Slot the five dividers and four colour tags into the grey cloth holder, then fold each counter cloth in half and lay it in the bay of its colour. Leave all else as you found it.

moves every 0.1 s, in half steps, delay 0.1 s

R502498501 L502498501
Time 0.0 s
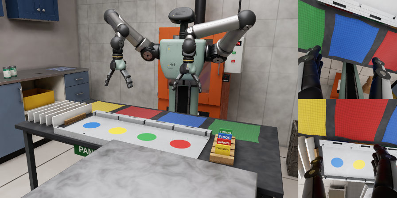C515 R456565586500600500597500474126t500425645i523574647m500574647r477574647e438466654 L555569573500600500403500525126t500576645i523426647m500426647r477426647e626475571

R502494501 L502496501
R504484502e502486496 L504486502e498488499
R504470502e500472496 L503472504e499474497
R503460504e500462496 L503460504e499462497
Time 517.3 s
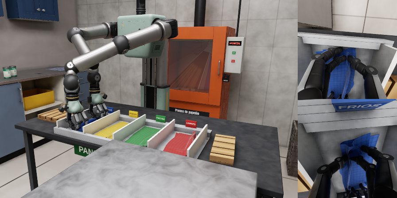C515 R425611567503599489590492458002t500493643i523543647m500513646r477546647e387497623 L409613527503600493410506543000t500509644i523480647m500491647r477456646e463509571

Rm500506500
Rm500506500
Rm500507501
Rm500506501
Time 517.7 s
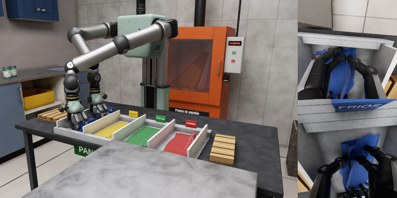C515 R426611567503599489590492458007t500494643i523550647m500519646r477551647e387497623 L409613527503600493410506543000t500509644i523480647m500491647r477456646e463509571

hold
R502500501
hold
hold
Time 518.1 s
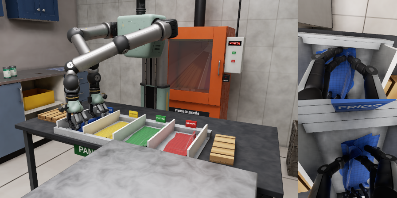C515 R426611567503599489590492458012t500494643i523550647m500524647r477551647e387497623 L409613527503600493410506543000t500509644i523480647m500491647r477456646e463509571

hold
Rt500495502i500507500m500507501r500507500
hold
Ri500507500m500507500r500506500
Ri500506500m500506500r500505500
Ri500505500m500506499r500505500
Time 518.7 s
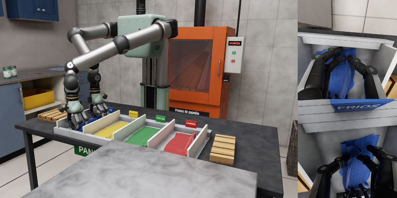C515 R426611567504599489590492458020t500493644i523558647m500531647r477558647e387497623 L409613527503600493410506543000t500509644i523480647m500491647r477456646e463509571

Ri500505500m500506499r500505500
Ri500505500m500507499r500505500
Ri500505499r500505499
Ri500504499r500504499
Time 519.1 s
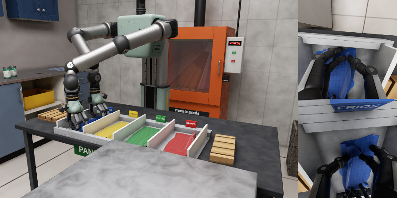C515 R426611567504599489590492458029t500492644i523565647m500539646r477565647e387497623 L409613527503600493410506543000t500509644i523480647m500491647r477456646e463509571

hold
hold
Lt500504500i500494500m500496499r500490499
hold
Li500494500
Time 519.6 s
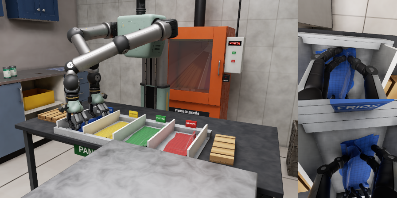C515 R426611567504599489590492458030t500493644i523567646m500541646r477567646e387497623 L409613527503600493410506543002t500510644i523478647m500490646r477452646e463509571

Lt500503501i500494500m500495500r500495500
Li500493500m500494500
Li500493500m500494500r500497501
Li500493500m500493501r500497500
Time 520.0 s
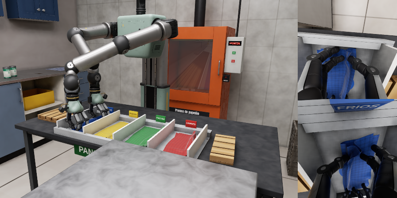C515 R426611567504599489590492458030t500492644i523567646m500541646r477567646e387497623 L409613527503600493410506543009t500511644i523470647m500484645r477445646e464509571

Lm500493501r500497500
Lm500493501r500497500
Lm500494501r500497500
Lr500497500
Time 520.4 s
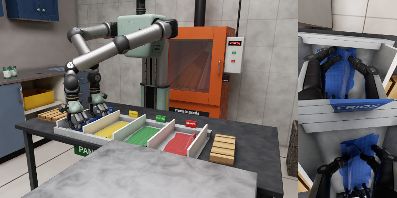C515 R426611567504599489590492458030t500492644i523567646m500541646r477567646e387497623 L409613527503600493410506543016t500511644i523465647m500477646r477442646e464509571

hold
Lm500498500
L505496504
R499496502 L505486503
R499490502 L505472503
R502486501t500497501 L505462503
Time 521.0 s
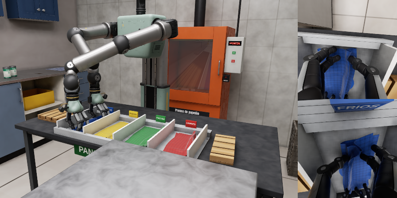C515 R426611567504599489590492458031t500492644i523567646m500541646r477567646e387497623 L409612527503600493410506543020t500512644i523465647m500474646r477440646e464508570

R502484501 L507460503
R501488503 L506462505
L505462504
L505464503
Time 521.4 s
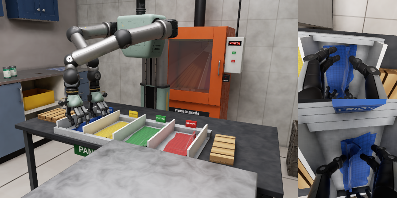C515 R426608567503599489590492458034t500489645i523567646m500541646r477567646e386495623 L409604527503600493410506543021t500512645i523465647m500474646r477439646e467500564

L507466503
L511470501506500510500
L513474500513500520500
L518474495516500521500
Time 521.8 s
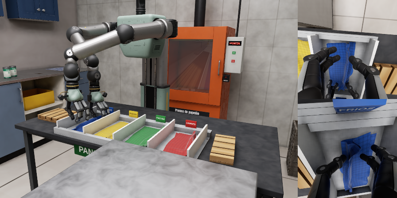C515 R425608567504599489590492458034t500489645i523567646m500541646r477567646e386495623 L410597527500600495410502543021t500513645i523465647m500474646r477439646e472494557

L517474497516500521500
L514474498516502523500
L514474498516502523500
L512474497516500523500
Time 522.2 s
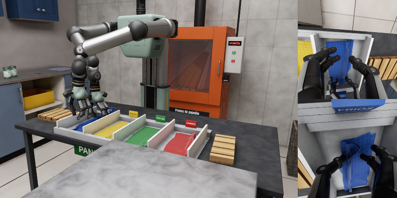C515 R426608567504599489590492458034t500489645i523567646m500541646r477567646e386495623 L412592526484598506411483543021t500513645i523465647m500474646r477439646e489491545

L512478499515500520500
L509486500509500513500
hold
hold
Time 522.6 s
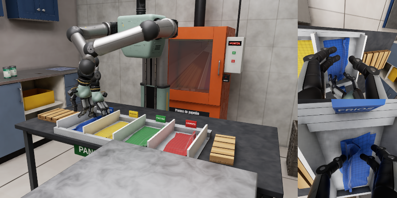C515 R426608567503599489590492458034t500489645i523567646m500541646r477567646e386495623 L414588525470594515415466541021t500513645i523465647m500474646r477439646e501491540

hold
hold
L501498503
L497498501
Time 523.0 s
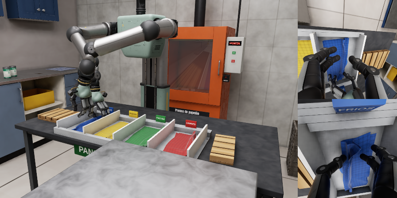C515 R426608567504599489590492458034t500489645i523567646m500541646r477567646e386495623 L414588525470594515415466540021t500513645i523465647m500474646r477439646e501491540

hold
hold
hold
R501494503506500510500
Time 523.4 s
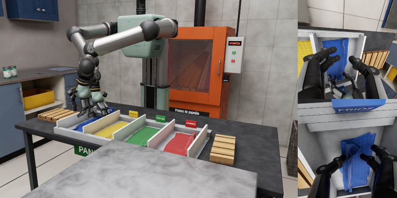C515 R426608567503599489590492458034t500489645i523567646m500541646r477567646e386495623 L414588525470594515415466540021t500513645i523465647m500474646r477439646e501491540

R500490504511502519500
R502490505514502522500
R499490506516502523500
R499490506516502523500
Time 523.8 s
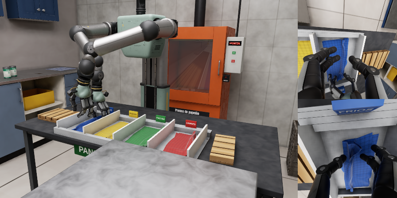C515 R425607567493600495590505457034t500489645i523567646m500541646r477567646e393494618 L414588525470594515415466540021t500513645i523465647m500474646r477439646e501491540

R499490506513502520500
R500492504507500512500
hold
hold
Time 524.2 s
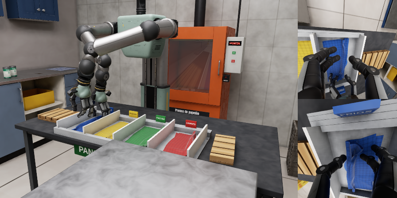C515 R425605568479598504588521457034t500489645i523567646m500541646r477567646e404494613 L414588525470594515415466540021t500513645i523465647m500474646r477439646e501491540

hold
Ri500496500m500493500r500496501
Ri500490502m500494501r500490502
Ri500490502m500494501r500490502
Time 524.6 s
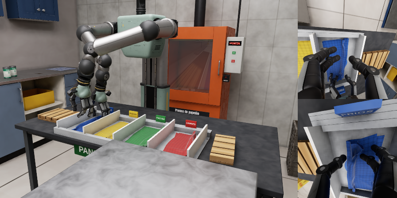C515 R425605568479598505588521457033t500489645i523566646m500539646r477567647e405493613 L414588525470594515415466540021t500513645i523465647m500474646r477439646e501491540

Ri500490502m500494501r500490502
Ri500490501m500493500r500490501
Ri500490501m500493500r500490501
Ri500490501m500493500r500490501
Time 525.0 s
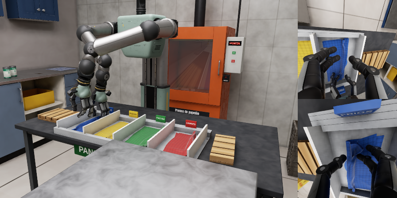C515 R425605568479598505588521457024t500489645i523552649m500530647r477552649e405494613 L414588525470594515415466540021t500513645i523465647m500474646r477439646e501491540

Ri500490500m500493500r500490500
Ri500490500m500493500r500490500
Ri500490500m500495499r500490500
Ri500490499r500490499
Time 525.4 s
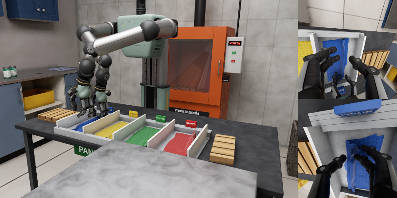C515 R425605568479598505588521457016t500489645i523542649m500523647r477542649e405494613 L414588525470594515415466540021t500513645i523465647m500474646r477439646e501491540

Ri500490499r500490499
Ri500490499m500499500r500490499
Ri500490498r500490498
Ri500490498r500491498
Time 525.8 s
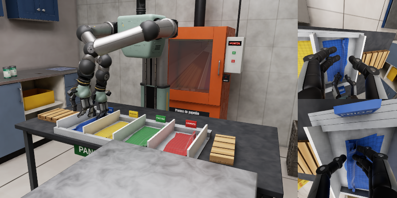C515 R425605568479598505588521457014t500489645i523530648m500520646r477530648e405494613 L414588525470594515415466540021t500513645i523465647m500474646r477439646e501491540

Ri500491498r500493499
Ri500491497
Ri500491497
Ri500491497
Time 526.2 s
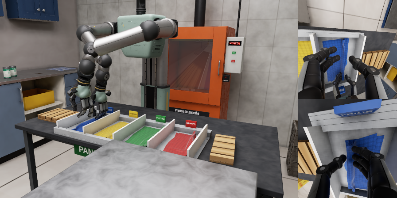C515 R425605568479598505588521457013t500489645i523518646m500520647r477521647e405494613 L414588525470594515415466540021t500513645i523465647m500474646r477439646e501491540

Ri500491496
Ri500491496
Ri500492496
Ri500493497
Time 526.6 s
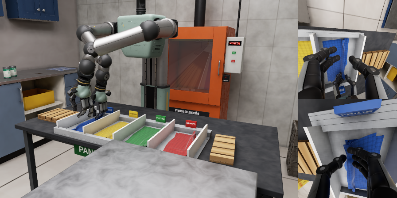C515 R425605568479598505588521457013t500489645i523507641m500520647r477520647e405494613 L414588525470594515415466540021t500513645i523465647m500474646r477439646e501491540

Ri500493497
Ri500494498
Ri500494498
hold
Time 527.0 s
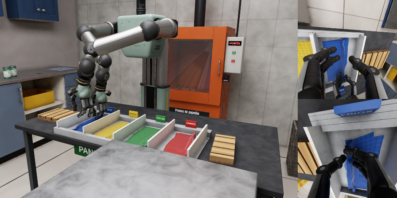C515 R425605568479598505588521457013t500489645i523499638m500520647r477520647e405494613 L414588525470594515415466540021t500513645i523465647m500474646r477439646e501491540

R498492504i500497499 L500504504497500496500
R498482504 L500514509494500490500
R503478504499500497500 L498522513490500484500
R508484506498500490500 L500524513489500481500
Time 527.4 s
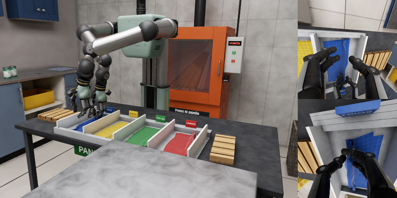C515 R425604568479598504588521457013t500489645i523495636m500520647r477520647e404492613 L414590525473595513414470541021t500513645i523465647m500474646r477439646e498491541

R512490508498500486500e479490507 L498522513491500482500
R514490507499500484500e477492511 L500522513491500482500
R515490505497500483500 L500524513488500483500
R515492505497500483500 L501524512488500483500
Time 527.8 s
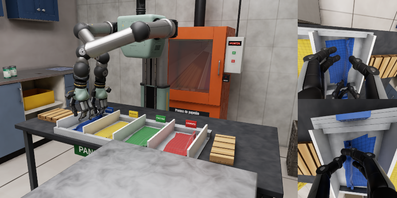C515 R427601569487599504589513457013t500489645i523494636m500520647r477520647e399490615 L414595528486599507411484543021t500513645i523465647m500474646r477439646e488492546

R510494507497500488500 L501518512493500488500
L501508507496500494500
hold
hold
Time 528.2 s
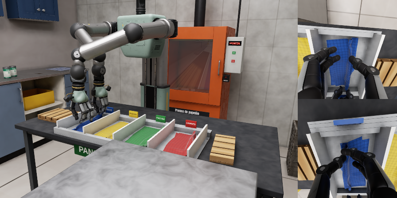C515 R429600570496600502590504457013t500489645i523494636m500520647r477520647e394490618 L414599529495600501410495543021t500513645i523465647m500474646r477439646e481494551

R502498501
hold
Ri500506504m500506500r500505500
Ri500508505m500509502r500508501
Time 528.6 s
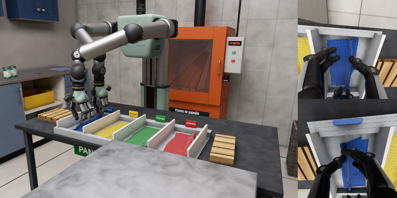C515 R430600569496600502590504457013t500489645i523494636m500520647r477520647e394490618 L414599529495600501410495544021t500513645i523465647m500474646r477439646e481494551

Ri500508505m500509502r500508501
Ri500509504m500509501r500509501
Ri500509504m500507500r500508501
Ri500509504m500507500r500508500
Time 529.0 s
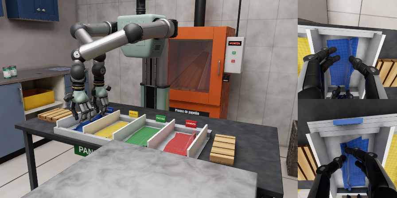C515 R430600569496600502590504457023t500489645i523503642m500529648r477528648e394490618 L414599529495600501410495544021t500513645i523465647m500474646r477439646e481494551

Ri500509503m500507500r500507500
Ri500509503m500507500r500506499
Ri500509502m500506499r500507499
Ri500509502m500506499r500507499
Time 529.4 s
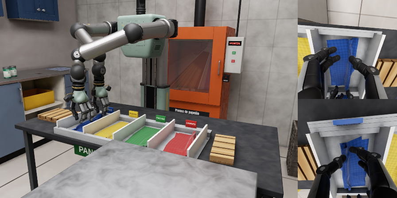C515 R430600569496600502590504457031t500489645i523514646m500538648r477537648e394490618 L414599529495600501410495544021t500513645i523465647m500474646r477439646e481494551

Ri500508501m500506499r500507499
Ri500508501m500506499r500506499
Ri500507501
Ri500507500 Lt500499500i500491500m500493500r500507501
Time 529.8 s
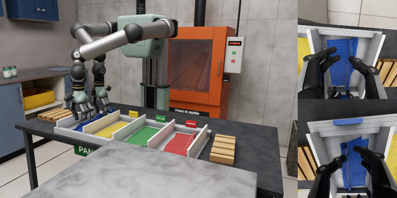C515 R430600569496600502590504457039t500489645i523526648m500546647r477546647e394490618 L414599529495600501410495544021t500513645i523465647m500474646r477439646e481494551

Ri500507500 Li500490500m500490501r500509501
Ri500507500m500501500 Li500491500m500490501r500508501
Ri500507500 Li500494500m500490501r500506500
Ri500507500 Lm500491500r500505500
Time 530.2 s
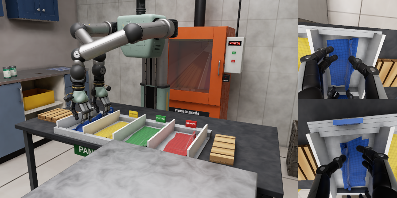C515 R430600569496600502590504457040t500489645i523533648m500547647r477547646e394490618 L414599529495600501410495544029t500512645i523456647m500466647r477447647e481494551

Ri500506499 Lm500492499
Ri500506499 Lm500493499
Ri500506499 Lm500495499
Ri500507499
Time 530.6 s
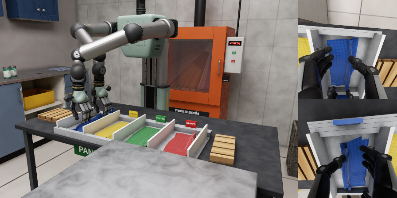C515 R430600569496600502590504457041t500489645i523540648m500547647r477547646e394490618 L414599529495600501410495544038t500512645i523453647m500456647r477451647e481494551

hold
hold
R504508502499500497500 L504510502497500496500
R507518499498500495500i500501500 L504524502496500494500
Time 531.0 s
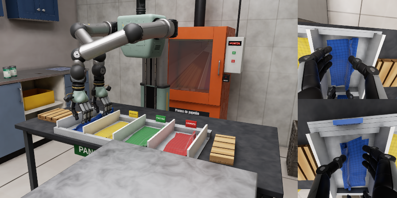C515 R430600569496600502590504457041t500489645i523547647m500547647r477547646e394490618 L414599529495600501410495544041t500512645i523453647m500453646r477452647e481494551

R505522498498500495500 L505532503496500494500
R504522500497500496500 L504530500496500494500
R506520501495500496500 L507530499496500494500
R506518501496500494500 L506526501496500494500
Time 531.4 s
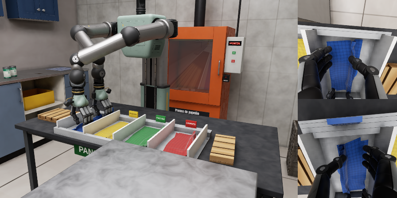C515 R431605569500600501590500457041t500489645i523547647m500547647r477547646e394494618 L415606528500600499410500544041t500512645i523453647m500453646r477452647e476498555

R504512502 L505516503
hold
hold
hold
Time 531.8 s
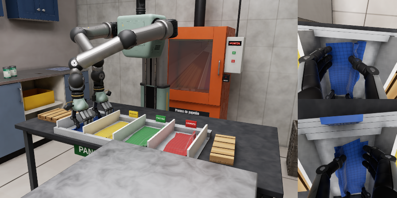C515 R432608568503600499590497457041t500489645i523547647m500547647r477547646e393496619 L415610528503600497410504544041t500512645i523453647m500453646r477452647e473502558

hold
hold
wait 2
R504506502 L505504503
R504512500 L508510502
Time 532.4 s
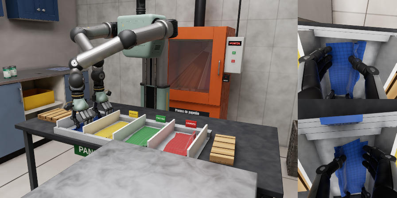C515 R432608568503600499590497457041t500489645i523547647m500547647r477547646e393496619 L415610528503600497410504544041t500512645i523453647m500453646r477452647e473502558

R504512502 L505510503
R502508501 L503508504
R501506503 L503506504
R501506503 L503504504
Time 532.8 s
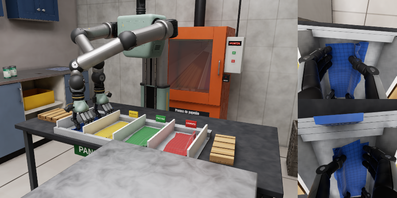C515 R432610568503600499590497457041t500489645i523547647m500547647r477547646e394498618 L416612528503600497410504544041t500512645i523453647m500453646r477452647e473503559

hold
hold
hold
Rt500503500i500490500m500490500r500490500
Ri500491500m500495502r500492500
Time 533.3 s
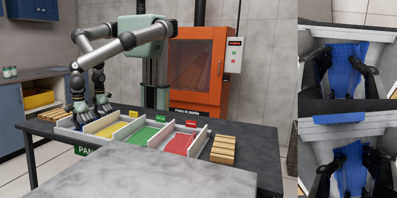C515 R432611568502600499590497457040t500489645i523547647m500547647r477547646e394498618 L416613528503600497410504544041t500511645i523453647m500453646r477452647e473504559

Ri500492500m500494501r500493501
Rt500501500i500493501m500494501r500494501
Ri500494501m500493500r500494501
Ri500493500m500493500r500493500
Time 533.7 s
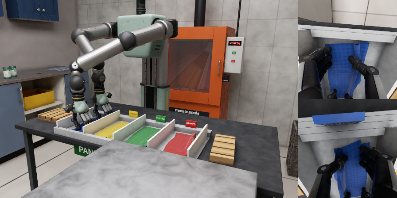C515 R432611568502600499590497457030t500492644i523537647m500540648r477539647e394498618 L416613528503600497410504544041t500511645i523453647m500453646r477452647e473504559

Ri500493500m500493500r500493500
Ri500493500m500494500r500493500
Ri500493500m500494500r500493500
Ri500493500m500494500r500493500
